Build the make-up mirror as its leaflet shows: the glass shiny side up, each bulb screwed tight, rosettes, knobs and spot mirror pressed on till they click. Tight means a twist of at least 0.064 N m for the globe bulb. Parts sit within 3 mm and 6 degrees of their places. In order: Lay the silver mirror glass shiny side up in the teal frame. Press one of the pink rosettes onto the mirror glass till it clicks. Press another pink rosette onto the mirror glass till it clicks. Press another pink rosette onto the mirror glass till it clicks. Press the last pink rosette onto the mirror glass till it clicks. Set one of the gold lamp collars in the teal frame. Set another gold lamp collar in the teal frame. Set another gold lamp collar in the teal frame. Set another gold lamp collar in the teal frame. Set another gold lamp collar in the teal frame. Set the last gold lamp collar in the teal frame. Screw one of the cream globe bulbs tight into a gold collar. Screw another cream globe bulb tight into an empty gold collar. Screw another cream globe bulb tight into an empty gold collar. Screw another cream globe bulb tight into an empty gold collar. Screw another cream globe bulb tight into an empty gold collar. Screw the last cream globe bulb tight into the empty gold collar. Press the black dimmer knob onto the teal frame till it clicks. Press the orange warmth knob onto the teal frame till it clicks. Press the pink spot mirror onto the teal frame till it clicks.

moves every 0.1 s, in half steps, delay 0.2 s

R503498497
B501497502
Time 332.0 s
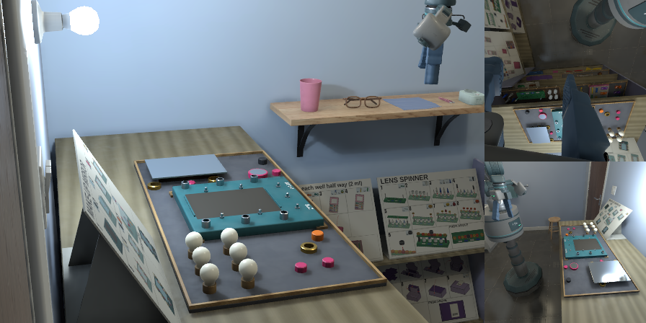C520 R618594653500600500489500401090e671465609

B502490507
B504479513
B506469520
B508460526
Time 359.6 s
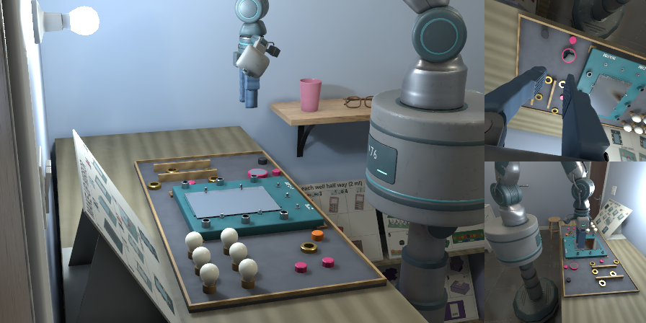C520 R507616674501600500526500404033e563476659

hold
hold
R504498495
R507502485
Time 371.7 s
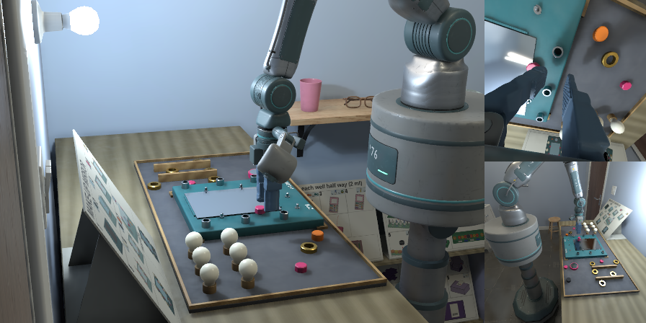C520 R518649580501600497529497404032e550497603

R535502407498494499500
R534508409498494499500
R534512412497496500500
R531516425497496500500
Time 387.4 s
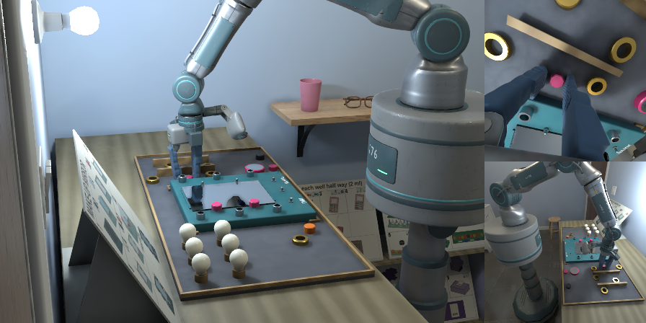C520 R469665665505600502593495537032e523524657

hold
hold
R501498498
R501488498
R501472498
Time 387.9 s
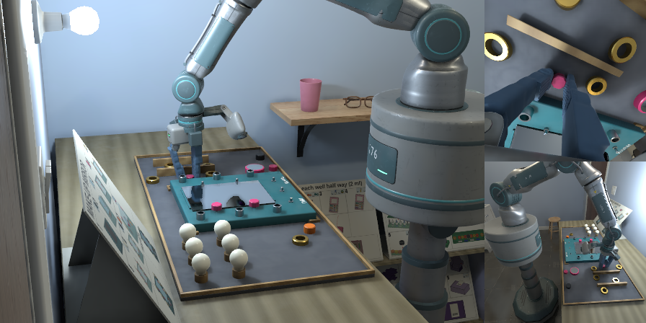C520 R469665665505600502593495537022e523524657

R504450495499496502500
R509436489500492500500
R513440475500478500500
R519456456501462498500
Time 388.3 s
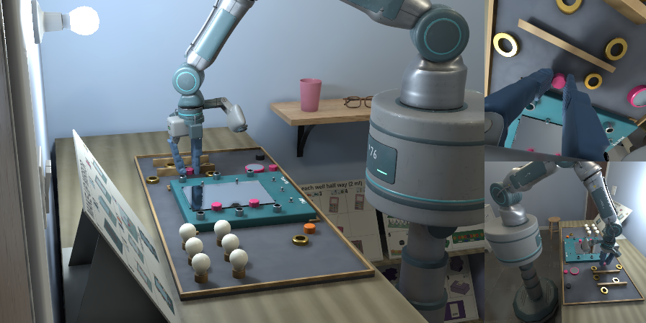C520 R469658665504600502592496539022e525519656

R523476441501446498500
R526490431500438500500
R529502433500440500500
R526508444500448500500
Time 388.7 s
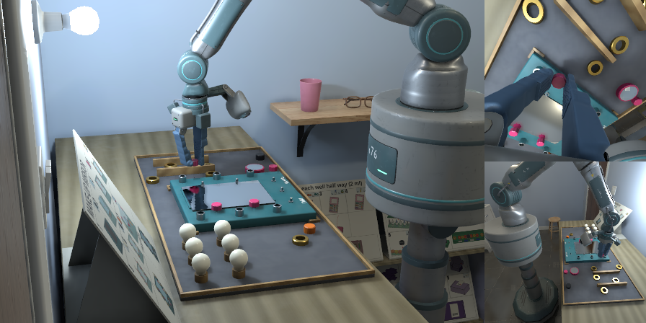C520 R473650654504600503574495567022e529511650

R516508462498466499500
R511506478498482499500
R506504492500492500500
hold
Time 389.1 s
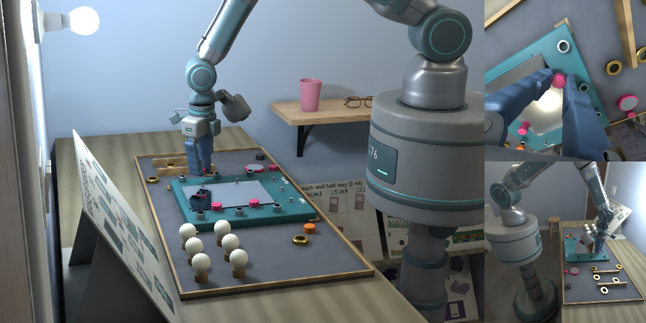C520 R477652644503600504549495587022e530509643

hold
R501496498
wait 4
R504500498
R504504498
R504508498
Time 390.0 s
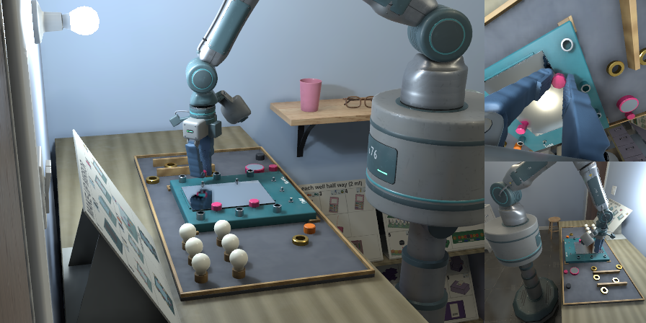C520 R478652643502600504547495588022e530509642

R504510498
R504510498
R503508500
R503508500
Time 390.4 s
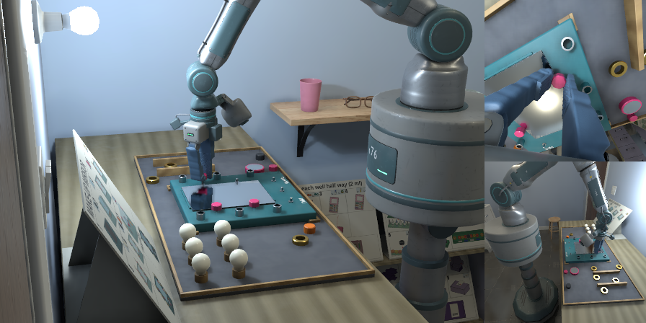C520 R478655643502600504547495588022e529510642

R503508500
R504510498499500502500
R503514500
R503520500
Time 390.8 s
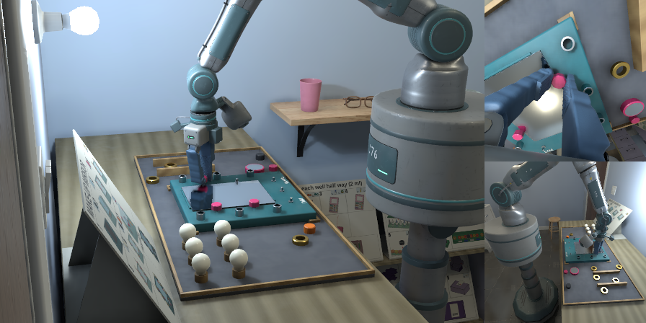C520 R478656643502600504547495588022e528512642

R501516498
R503516500
R503520500
R500498500500500500500
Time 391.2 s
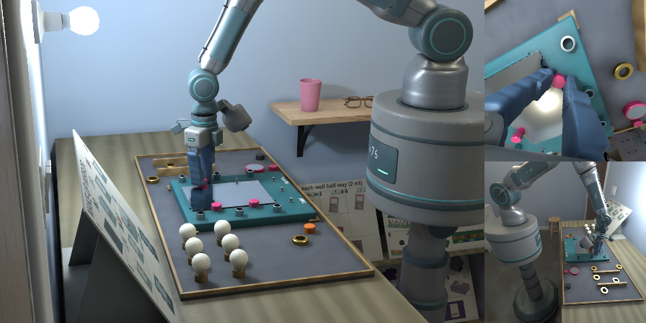C520 R478658643502600503547496588022e528513643

R501498498501500498500
hold
hold
hold
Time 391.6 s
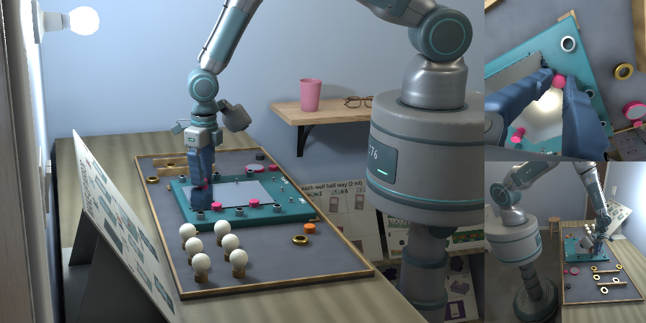C520 R478658643502600503547496588022e528513643

hold
R503498500500500500500
hold
hold
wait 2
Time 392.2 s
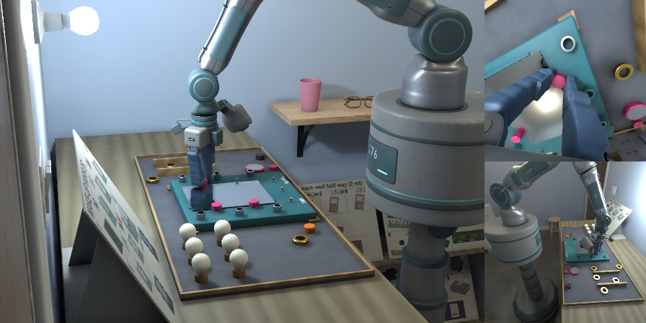C520 R478658643501600503546497588022e528513643

R503498500500500500500
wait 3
R503498500500500500510
hold
hold
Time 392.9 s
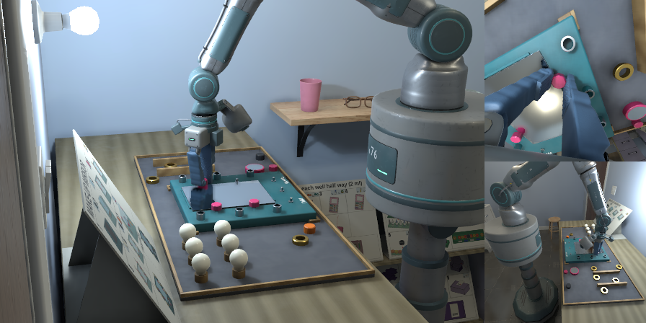C520 R478658643501600502546497589022e528512643

hold
hold
R501496498
hold
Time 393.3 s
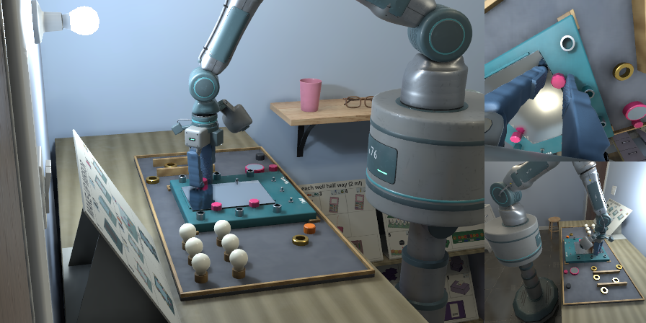C520 R478658643501600502546497589032e528513643

R504496501503500500500
R506492502504502498500
R506482502
R506472505500508500500
R515466513499520502500
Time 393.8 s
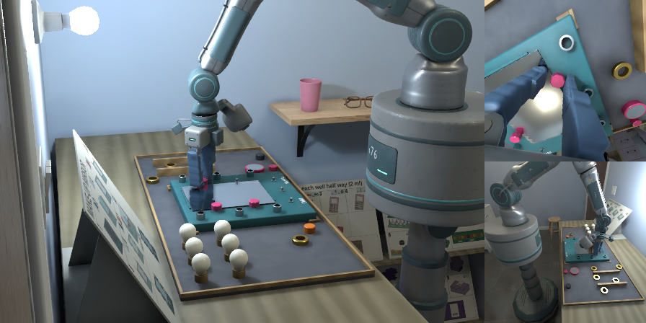C520 R479658644502600504547495588032e528512643

R526466522499536502500
R539472532500556500500
R548480539500570500500
R551486542500574500500
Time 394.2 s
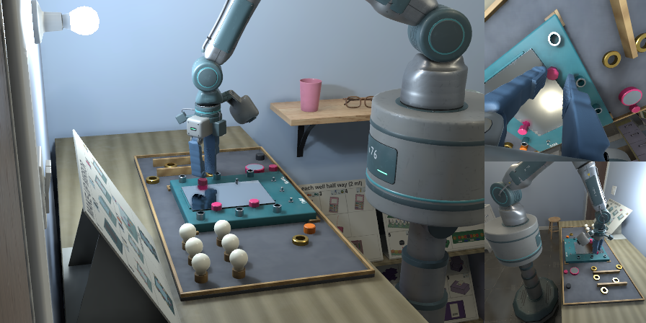C520 R481651647502600503560496580032e532506645

R552488543498576499500
R552490543498576499500
R552492543500576500500
R552494543500576500500
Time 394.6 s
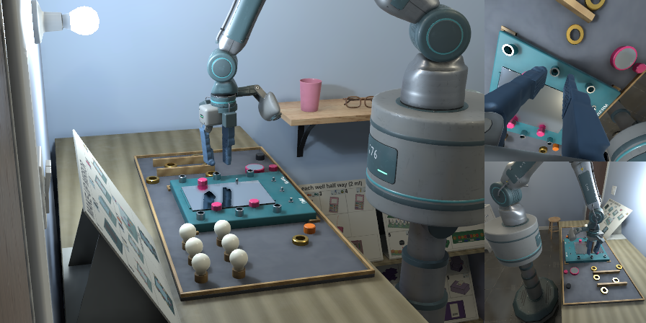C520 R492648656503600501593497536032e536500651

R552496543498576499500
R552500543500576497500
R550502544501576498500
R551504542500576500500
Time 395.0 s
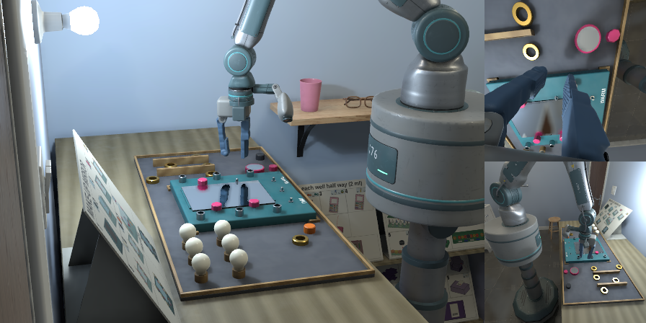C520 R503647666503600499598497479032e540496659

R552506543500576500500
R551508545500576500500
R549512541500572500500
R542516534500560500500
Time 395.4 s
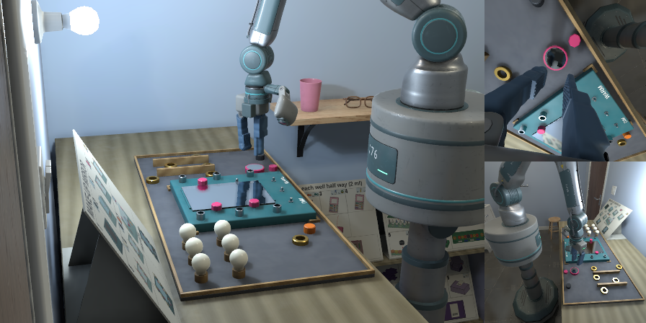C520 R513649675503600497570496428032e543495668

R531518525500544500500
R520516514500526500500
R511510506500512500500
hold
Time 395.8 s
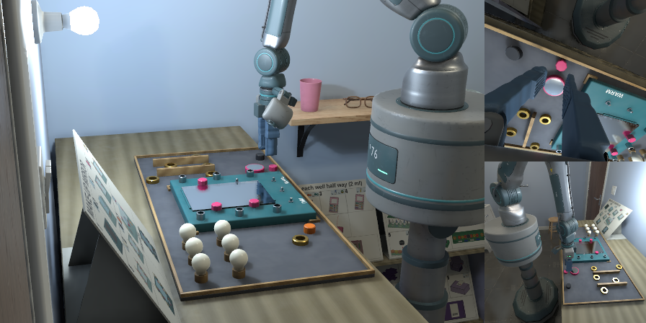C520 R522652683501600496530496405032e545496676

hold
hold
hold
hold
hold
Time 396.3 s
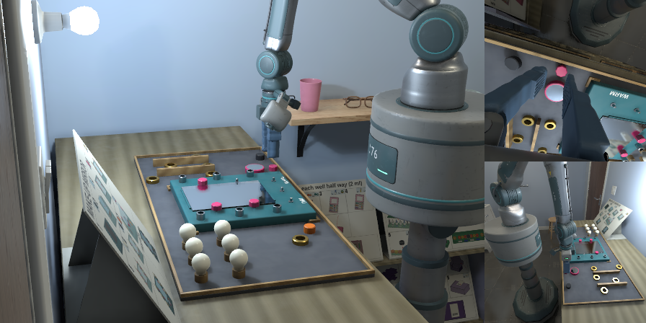C520 R523654684501600496525495403032e544498677

R503506497
R502516494
R502526494501500498500
R502534494
R502536494
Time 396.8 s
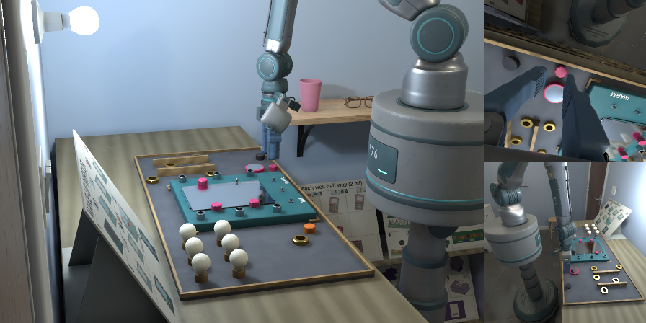C520 R523656684501600496525495403032e543499677

R503530497
R501518498
R503508500
hold
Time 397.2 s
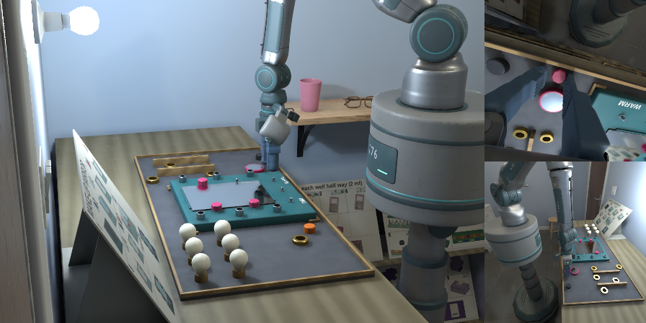C520 R523664683502600496525496403032e539506678

R503502500502500501482
hold
R503502500500500500500
hold
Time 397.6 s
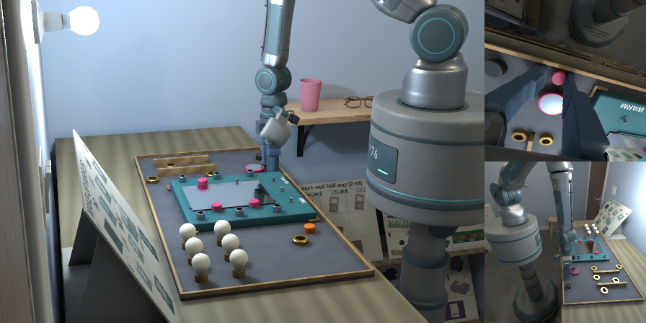C520 R523664683501600496525496403032e538507678

hold
hold
R501500498
R501488498
